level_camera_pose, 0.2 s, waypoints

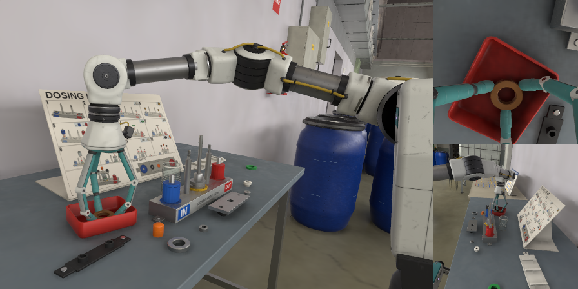R -220 286 582, 0 100 0, 66 0 -76, 38, tips 0 -24 199, 23 14 199, -22 13 199. Base. Camera 308, 2 19 98, 100 -9 0
R445571396500600500566500424038t500500500i500500500m500500500 B500500500

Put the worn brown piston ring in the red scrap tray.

R445573395500600500566500424023t500510498i486492496m514492496
